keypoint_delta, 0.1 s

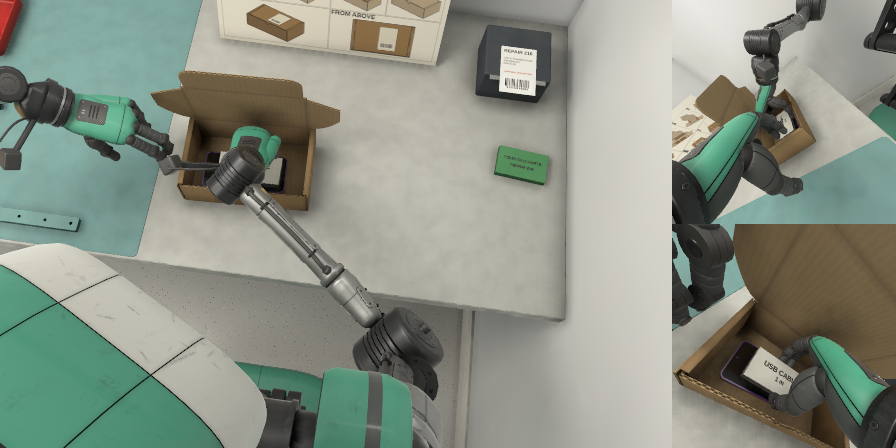R -125 999 469, 0 100 0, 10 0 99, 48, tips 15 16 124, 24 79 125, 7 79 125, -10 42 56, -22 42 51. L -298 927 456, 21 98 1, -97 21 9, 74, tips 15 -3 125, 23 -91 126, 6 -91 125, -10 -41 66, -22 -39 59. Base. Camera 1829, 2 94 34, 100 -3 0

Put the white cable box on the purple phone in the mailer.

R500504501502501514499501485t500508499i500497500m500495499r500500500l500500500 L500500500496501500505499499t500500500i500501500m500500500r500500500l500500500
